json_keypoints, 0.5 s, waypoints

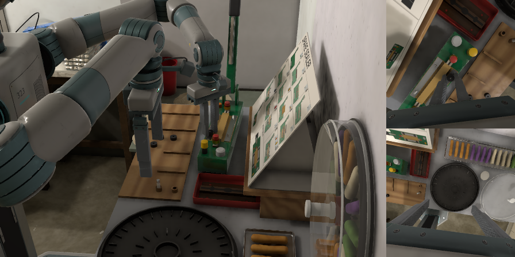R 496 -232 292, 0 0 -100, 0 -100 0, 128. L 587 188 85, 0 0 -100, -78 -63 0, 22. Base. Camera 689 -1047 870, -10 84 -53, 99 10 -3
{"right": {"points": [496.1, -232.3, 411.7, 495.8, -158.4, 291.7, 495.8, -306.4, 291.8]}, "left": {"points": [586.7, 188.4, 205.5, 571.0, 175.3, 85.4, 603.3, 201.4, 85.5]}, "base": [0.0, 0.0, 0.000]}

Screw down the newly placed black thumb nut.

{"right": {"points": [495.9, -232.1, 411.8, 495.7, -158.2, 291.7, 495.7, -306.2, 291.9]}, "left": {"points": [585.9, 188.9, 204.6, 565.2, 170.0, 84.5, 607.1, 207.9, 84.6]}}
